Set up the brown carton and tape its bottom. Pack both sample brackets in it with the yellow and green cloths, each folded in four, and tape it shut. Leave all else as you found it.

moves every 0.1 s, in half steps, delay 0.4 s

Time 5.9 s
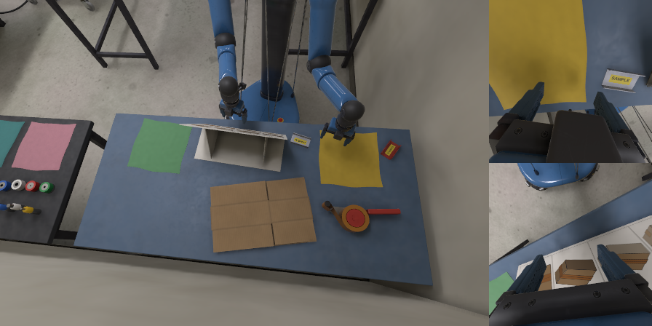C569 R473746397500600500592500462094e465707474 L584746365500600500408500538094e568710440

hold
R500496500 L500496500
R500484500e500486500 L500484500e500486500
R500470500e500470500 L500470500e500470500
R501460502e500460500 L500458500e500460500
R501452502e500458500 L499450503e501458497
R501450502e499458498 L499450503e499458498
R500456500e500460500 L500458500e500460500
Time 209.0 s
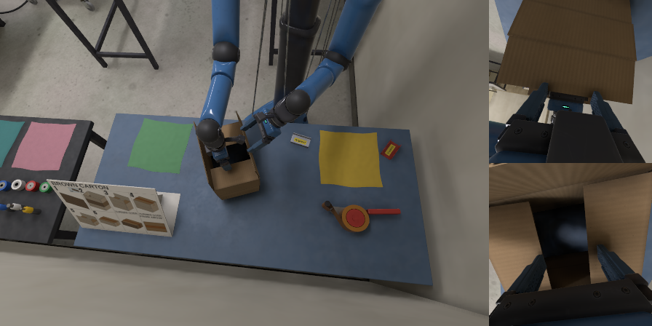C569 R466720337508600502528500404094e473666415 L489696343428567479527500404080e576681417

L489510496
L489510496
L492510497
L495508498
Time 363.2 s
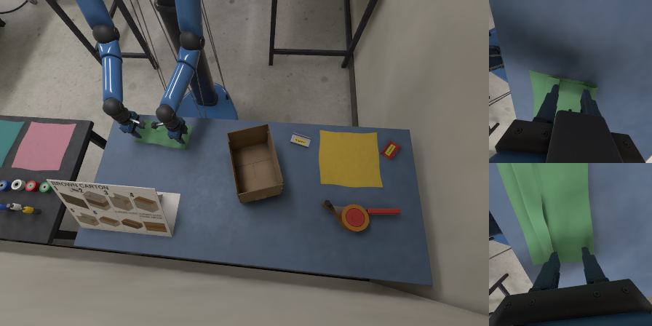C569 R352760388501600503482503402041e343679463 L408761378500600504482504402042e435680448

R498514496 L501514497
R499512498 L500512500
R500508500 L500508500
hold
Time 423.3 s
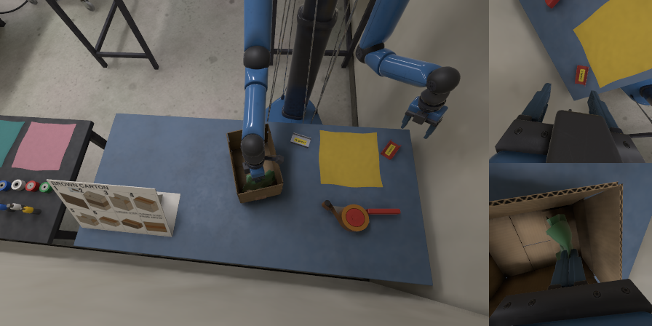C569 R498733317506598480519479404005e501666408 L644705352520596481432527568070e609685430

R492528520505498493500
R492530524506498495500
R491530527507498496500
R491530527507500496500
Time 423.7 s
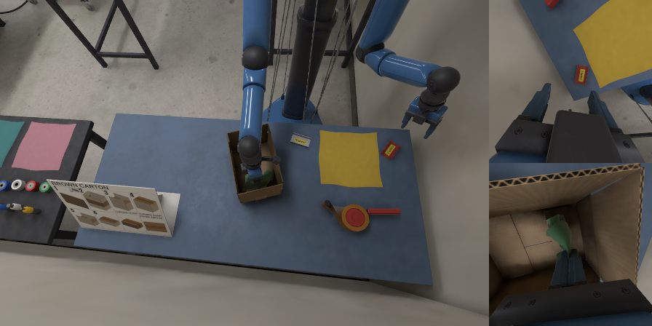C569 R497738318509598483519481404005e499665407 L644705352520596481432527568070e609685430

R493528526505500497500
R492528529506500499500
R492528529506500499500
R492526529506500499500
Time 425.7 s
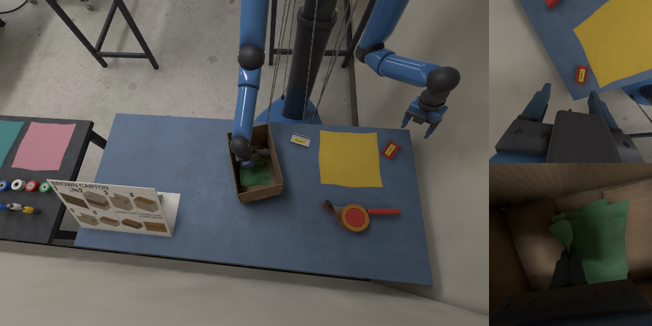C569 R491762343514599502519499402005e495669413 L644704352520596481432527568070e609685430

R500498504500500500523
R500496509
R497492513501498502506
R496488515
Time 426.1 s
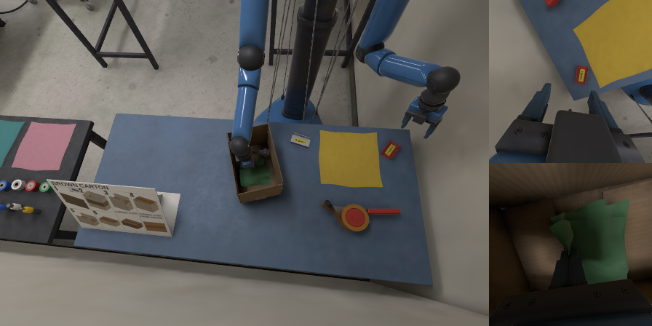C569 R491762343514599503519500402005e495669413 L644704352520596481432527568070e609685430

R497484513500500500505
R497478513
R498470510502500499507
R500462504
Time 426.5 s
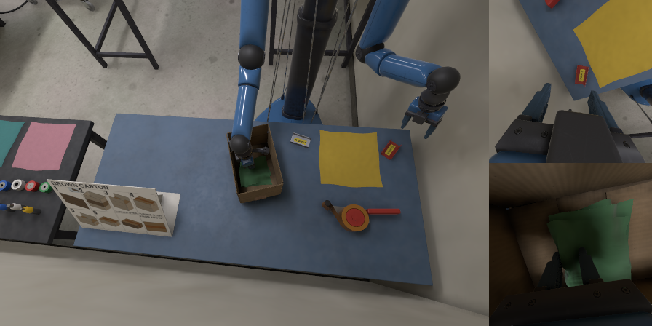C569 R491761345513599503520500402032e496671416 L644705352520596481432527568070e609685430

R500454500500500500508
R501448497
R502444495500500500508
R504438494498500501500
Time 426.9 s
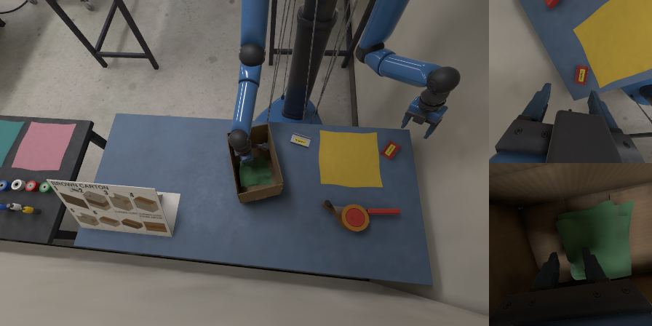C569 R490756348514599503520501402043e496674421 L644704352520596481432527568070e609685430

R504436494498500501508
R505434493496500502500
R506432495495500503500
R506432499493500504500
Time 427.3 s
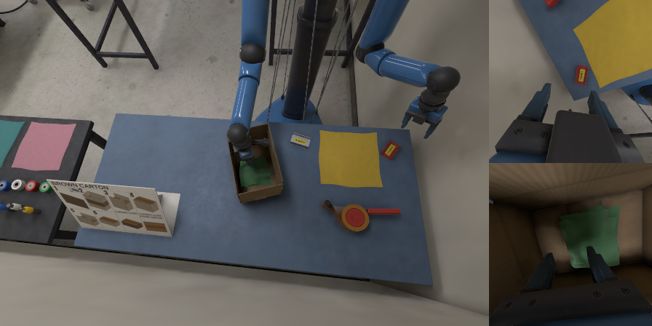C569 R490744347513599503520500402059e497675423 L644705352520596481432527568070e609685430

R506432499493500504500
R506434499492500502500
R504438500492500502503
R504454500494500501500
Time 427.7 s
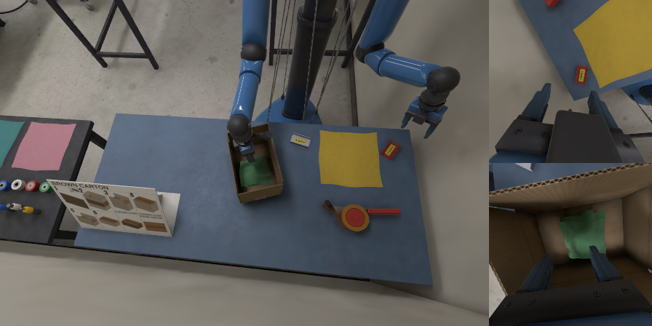C569 R491729345512599500520497402067e498676425 L644705352520596481432527568070e609685430

R503472501
R501486502
hold
hold
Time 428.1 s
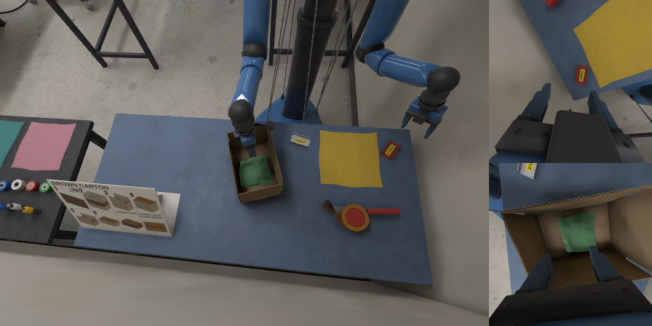C569 R493715345509599493520491402067e499677426 L644705352520596481432527568070e609685430

hold
hold
hold
R510500502498504501500 L501504502
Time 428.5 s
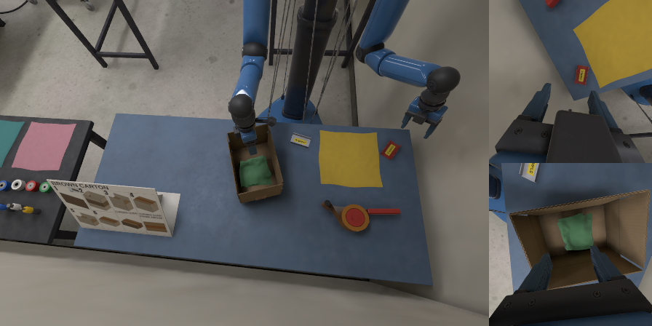C569 R493711346509599492520490402070e499677426 L644705352520596481432527568070e609685430

R521500505496506502500 L501510502
R535498512496508504500 L504518503503498501500
R549498518494512505497 L506524504504498503500
R562498521491516504500 L507530505504498503500
R571500525491518504500 L507534505506498504497
R573502530494520505500 L510536506506496504500
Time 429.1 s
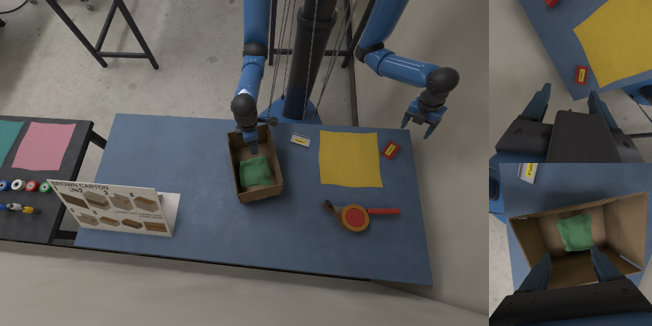C569 R495711346508599491518489402070e500677427 L644706352520596481432527568070e609685431

R574504532495520503500 L510536506504496503500
R575508534496520502500 L510536506506498504500
R575510538498522501500 L511534508506498504500
R575512538499522498500 L513536507506496504500
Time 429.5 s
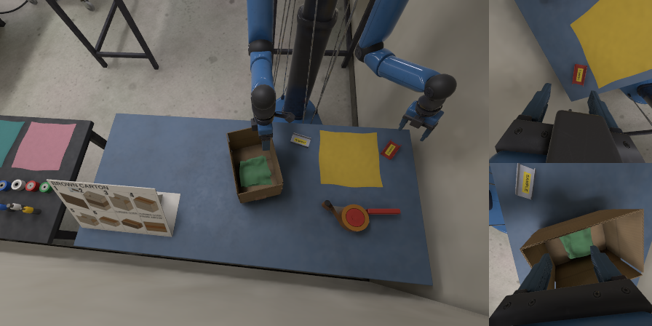C569 R506711349503599485508485402070e505680434 L646711353518597484431524568070e609685431

R572514540501522497500 L512538510508496503500
R564524539503520496500 L511538508508496503500
R557538538505518493500 L510540506509498504500
R546550538508516489500 L507542505509498504500
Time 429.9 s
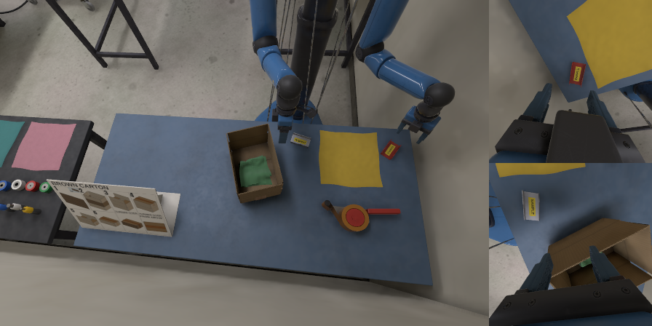C569 R526712357497598481491481402067e510682441 L648721354516598490428518567067e609685431

R537560538510514488500 L507542505509498504500
R528566533510512488500 L506544504511498504500
R522568527510510488500 L504544504509498504500
R516566519506506490500 L504542503506498504500
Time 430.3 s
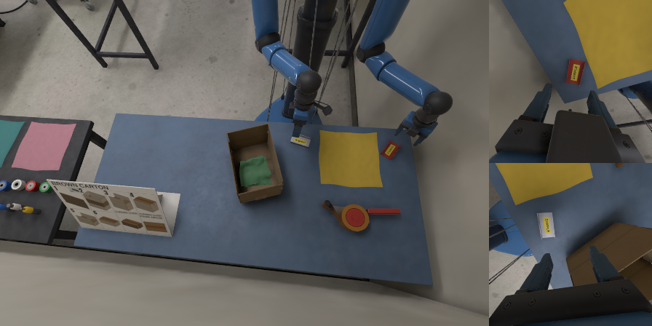C569 R539717365496598483477482404067e512683446 L651728356513599496426513566067e610685430

R508564512505502493500 L503542501505500502500
R503562505504500494500 L500540500504500500500
R501560502504500494500 L498538501503500501500
R500554500 L500534500
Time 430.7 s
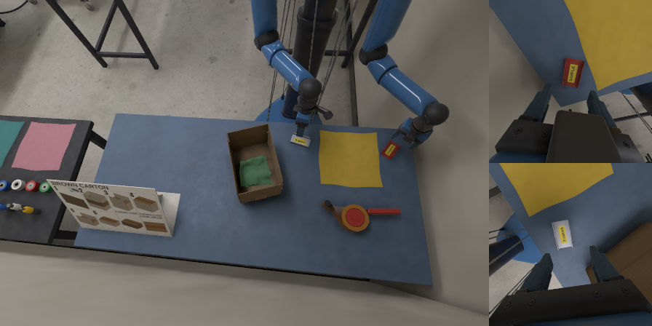C569 R548732373504599491465493407067e511684450 L652740357510599504425504566067e612684426

R499544498501500497500 L500530500503500501500
R500532500501500497500 L500522500
R500520500 L500512500
L500504500
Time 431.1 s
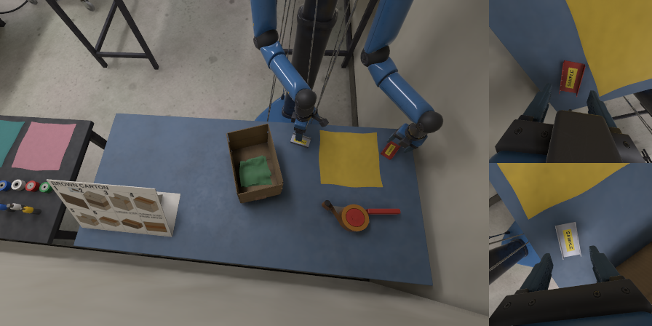C569 R549747374509599494463498407067e510684450 L653749357509599508425501566067e613684424

hold
hold
R499504503 L498506501
R499512503502500499500 L500512500
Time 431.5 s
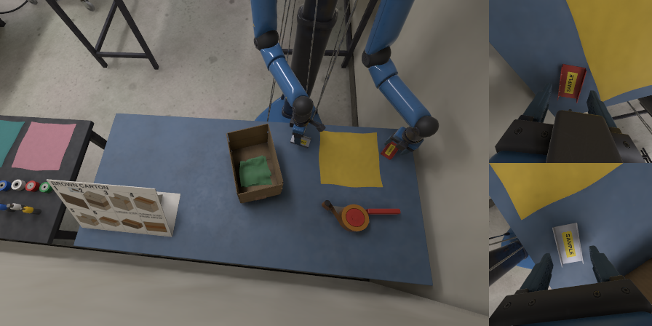C569 R549755374511599495463499407067e510684449 L653754357508599509425500566067e614684423

R498518501 L500520500
R498522501500500500497 L499526498
R497526504500500500497 L499528498
R498524501 L499524498500498500496
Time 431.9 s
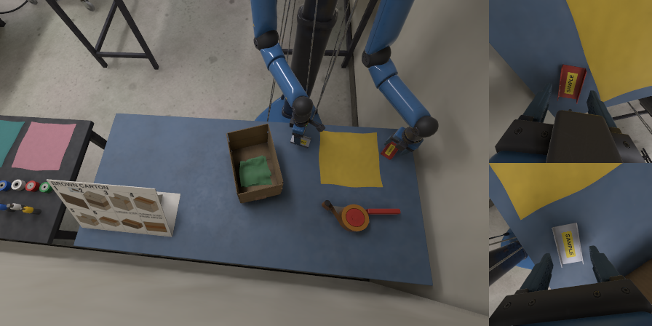C569 R549755374511599495463499407067e510684449 L653754357508599509425500566067e614684423

R500522500 L500522500
R500520500 L500518500498500501495
R500514500 L500514500
R500508500 L500508500
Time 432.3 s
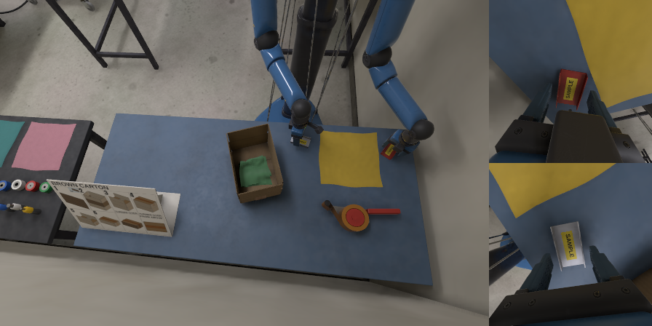C569 R548760375511599496463500407067e511684449 L652760357508599509425500566067e614684422

L500504500
R500500500502500499497
hold
hold
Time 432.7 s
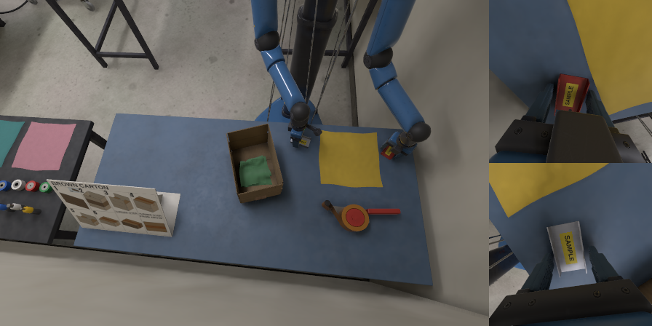C569 R548765375511599495463500407064e511683448 L652765357508599509424500565062e615684421

hold
hold
hold
R499500503500500500495 L501500502500500500495
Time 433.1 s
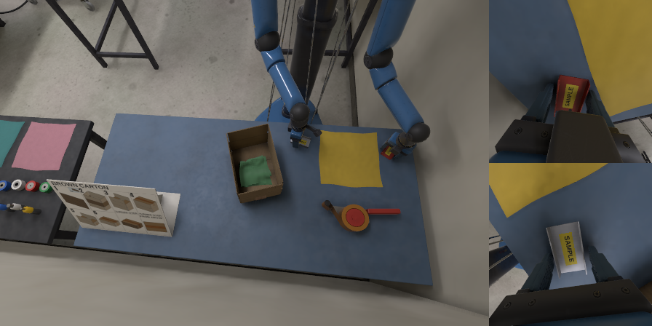C569 R548765375511599496463501407064e511683447 L652765357508599509424500565062e615684420

hold
R500500500500500500495
hold
R500498500498500501495 L500498500500500500495
hold
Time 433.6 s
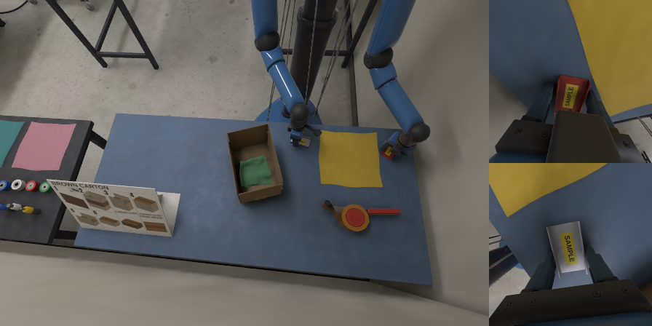C569 R548765375511599496463501407056e511683447 L652765357508599509424500565062e615684420

R500500500500500500495 L500500500500500500495
hold
L500500500500500500495
hold
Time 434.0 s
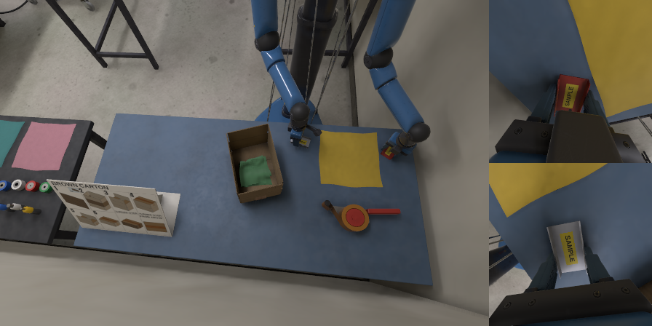C569 R548765375511599496463500407049e511683447 L653765357508599509424500565052e615684420

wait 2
R500492500 L498494501
R500484500 L498484501
R501474502 L500472500
R500462500 L500462500
R500452500 L500454500502500499500
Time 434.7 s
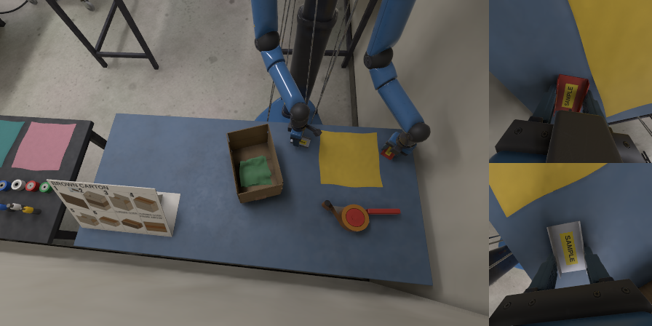C569 R548765375511599496463500407049e511683447 L653765357508599509424500565049e615684420

R500446500 L499448498
R500442500500498500500 L496446497500502500500
R500440500496498502500 L494448496497502499500
R500434500496500506500 L488452495495502498500
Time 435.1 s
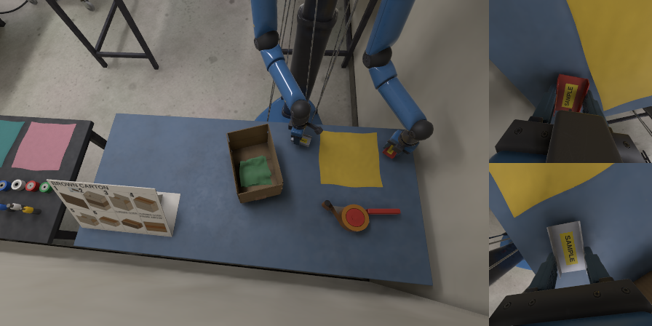C569 R548761375511599496463500407049e511684449 L652761357508599509424500565049e614684422

R500428500496502509500 L484454490494504496500
R500424500492502511500 L480458487492504497500
R498422501490500512500 L478460487489504496500
R496422496490498512500 L476462487489506496500
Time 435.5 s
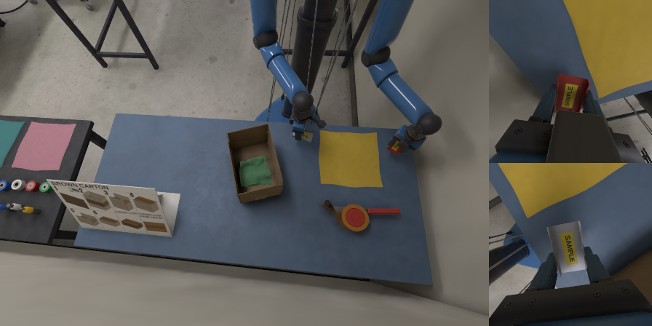C569 R548747375511599494464499407049e510684451 L652748356509599508425501566049e613684424

R487426488490494512500 L476462487489506496500
R479434479489490510500 L475462486489504496500
R470440471490486507500 L475462486489504496500
R459448462492482506500 L475464486491504496500
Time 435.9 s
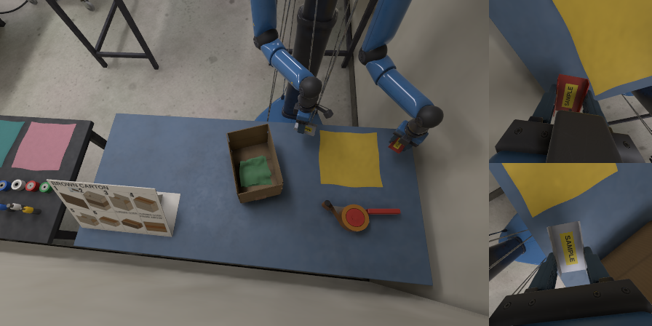C569 R548730375503599489464490407049e510684452 L647738354511599501427508568049e611685427

R451456460491480504500 L473468487492504497500
R445468458493480504500 L467472488493506499500
R442478460496480502500 L462476486495508498500
R436488461500482500500 L458482483497508499500
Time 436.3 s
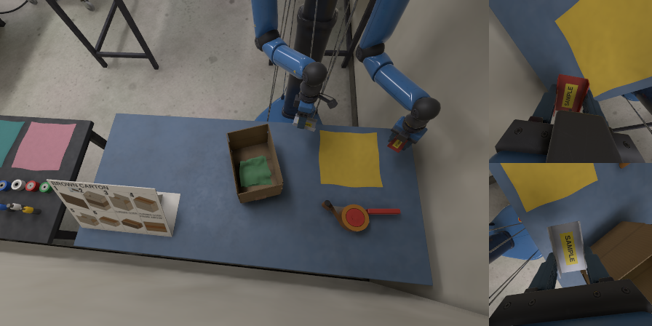C569 R544714370497598481472481406049e511683449 L642730351514599492430515570049e609685430

R432494462502482499500 L453486483498506501500
R430500463504482500500 L452488484498508501500
R430500463504484500500 L452488484498508501500
R431500461504484498500 L452488484498508501500
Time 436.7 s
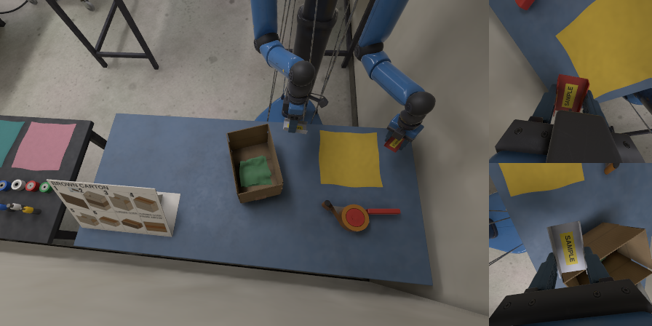C569 R531707362498597476487476404049e510683445 L634723348515598486434521572049e609685432

R432500462504484498500 L450488485499508503500
R434504466504484500500 L450488485499508503500
R437510469506484499500 L449486483498508501500
R449522474508488498500 L444486481498508501500
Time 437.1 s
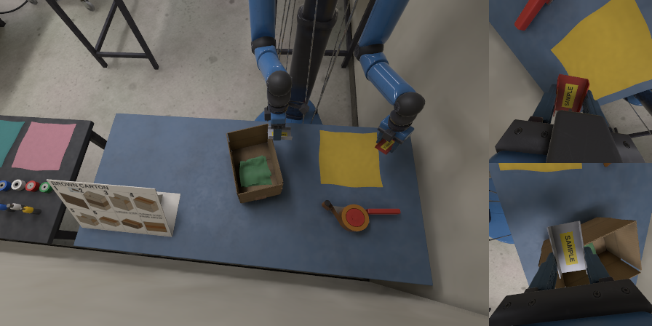C569 R516706354502598479500479402049e507682439 L623720344514598484438521575049e608685431

R458534479508490498500 L439486481498510501500
R468548485510492497500 L436486480498510501500
R476558492510496497500 L436484479497510504500
R484562495510498497500 L436484479497510504500
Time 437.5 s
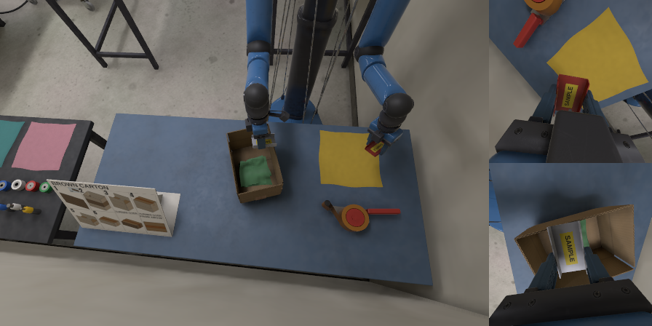C569 R501708346506598484513483402049e502679430 L612718341513598482442522579049e608685428

R488562495510498497500 L436484479498510501500
R492564497510498497500 L436484480498510501500
R496566500508498498500 L439484481499510503500
R498562501506500499500 L445486483499510503500
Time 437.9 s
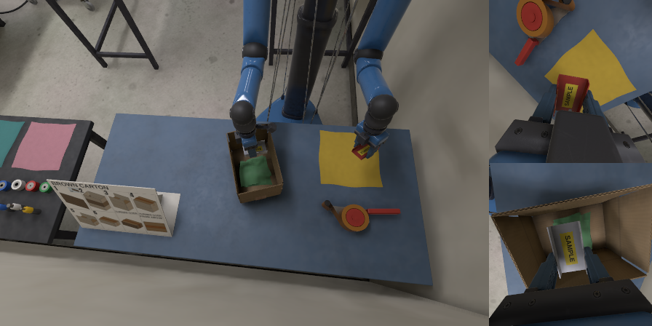C569 R493718343509599492518490402049e499676425 L598714337510597480448522583049e606684423

R500558500504500500500 L452488484498508501500
R500554500502500499500 L460490487498506501500
R501550502502500499500 L466490490498506501500
R501546502 L473492491
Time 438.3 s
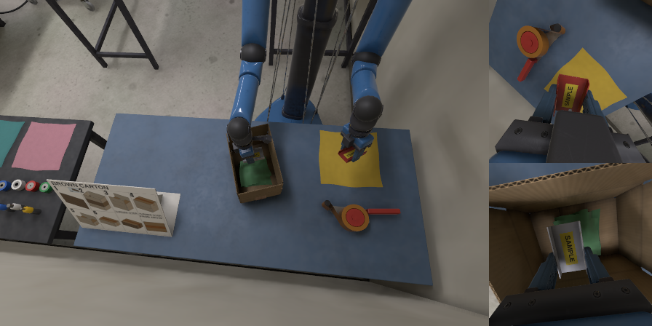C569 R491733342512599500520497402049e497674421 L583711333508597478455523586049e602683416

R500544500 L477494494500504500500
R500540500 L479494495
R500532500 L484496495498502501500
R500522500 L489496496
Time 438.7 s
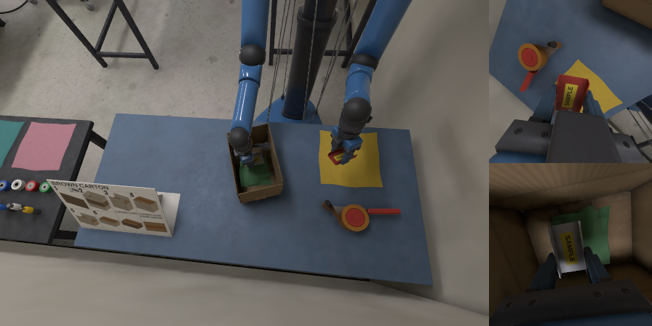C569 R491746342512599503519500402049e497673418 L574709330506597477459524588049e599682412

R500514500 L493496499501502502500
hold
L500500500500500500500
hold
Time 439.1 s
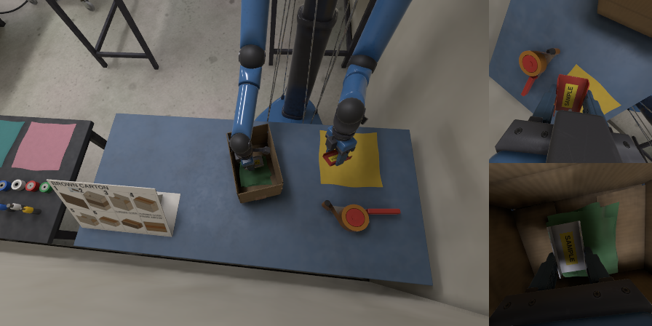C569 R491755342512599503520500402049e496671415 L569708328505597476461524589049e597681410

R501500502
hold
R500504500
R499508498
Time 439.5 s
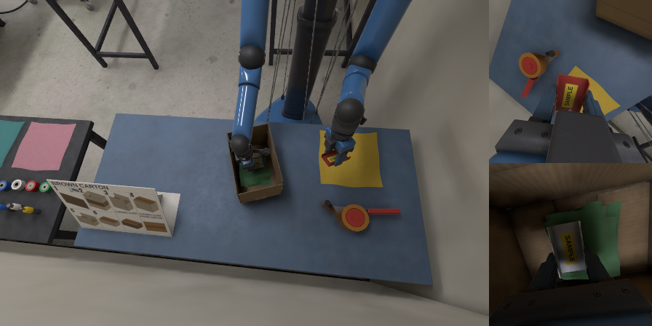C569 R491757342512599502520500402049e496670414 L568708328505597476462524589049e596681409

R499510498
R500510500
R498510501
R500508500
R501508502
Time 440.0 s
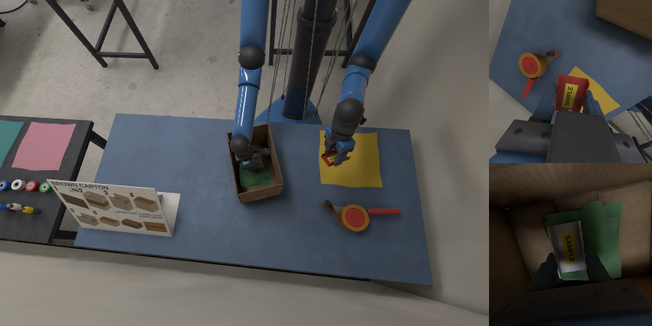C569 R491758342512599503520500402049e496670414 L568708328505597476462524589049e596681409

R501508502
R500508500
R500506500
R500508500
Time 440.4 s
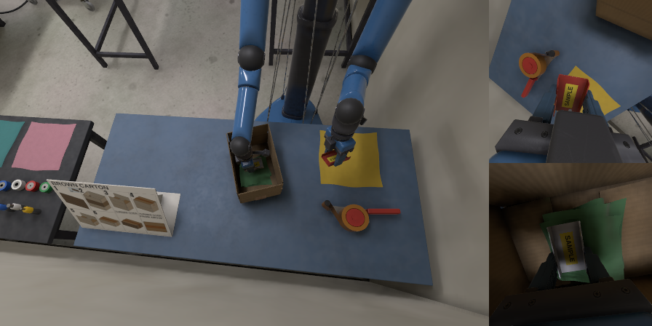C569 R491761342512599503519500402049e496669412 L568708328505597476462524589049e596681409

R500500500
hold
hold
hold
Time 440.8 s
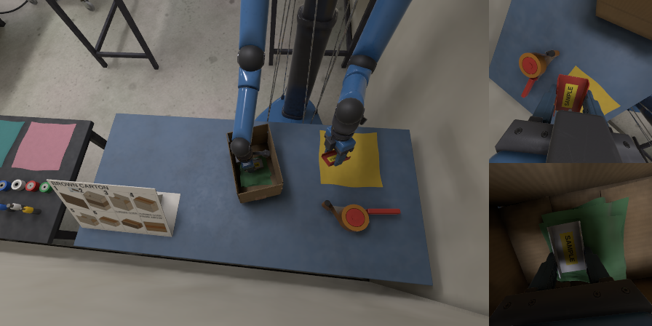C569 R491762342512599503520500402049e495668411 L568708328505597476462524589049e596681409

hold
hold
R498500501498502501511
hold
hold
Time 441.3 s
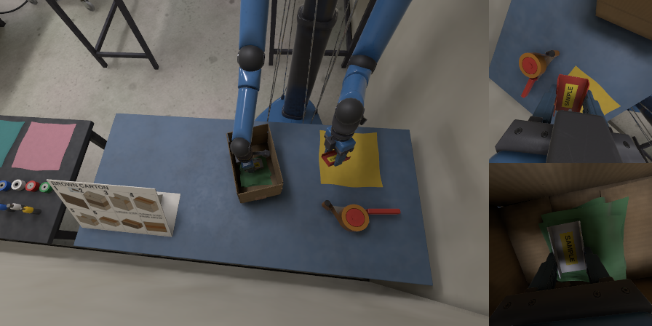C569 R491762342512599503520500402049e495668411 L568708328505597476462524589049e596681409

R501500502
hold
hold
hold
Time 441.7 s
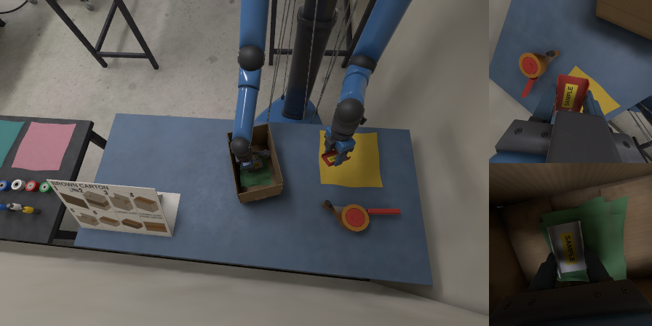C569 R490762342512599502519500402049e496668412 L568708328505597476462524589049e596681409

hold
R500494500
R500488500
R500480500
R500470500
R502458499
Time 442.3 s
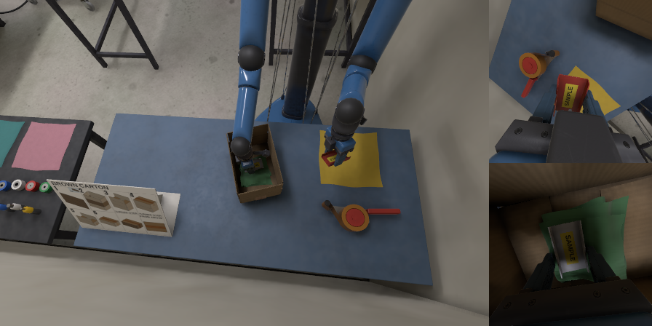C569 R491762342512599502519500402060e496669412 L568708328505597476462524589049e596681409

R502448499502498499500
R500438500
R501432502500500500500
R502430504498500501500
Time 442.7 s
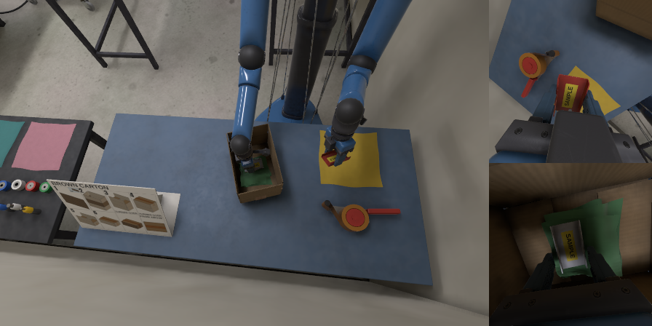C569 R491757342512599502519499402060e496670415 L568708328505597476462524589049e596681409

R501426502496500502500
R502424504493500504500
R500422504491500504500
R498422505490500503500
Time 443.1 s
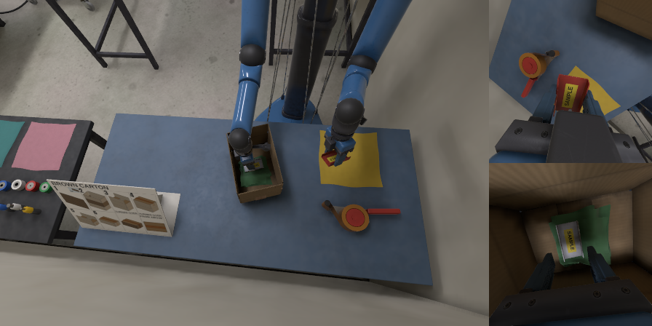C569 R491746342512599502519500402060e497673419 L568708328505597476462524589049e596681409

R499422503488500504500
R497430504488502504500
R496440502490502503500
R496458502492500502500
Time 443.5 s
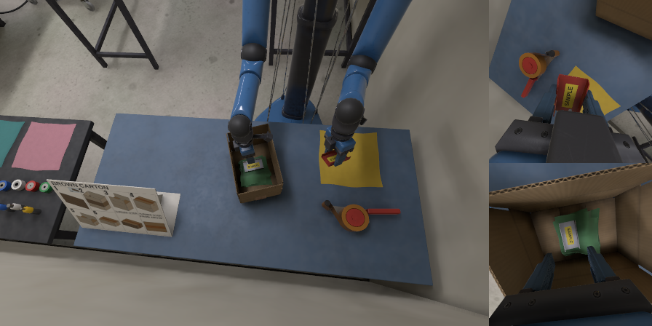C569 R491727343509600497519495402060e498676423 L568708328505597476462524589049e596681409

R498474501
R500488500
hold
R500500500
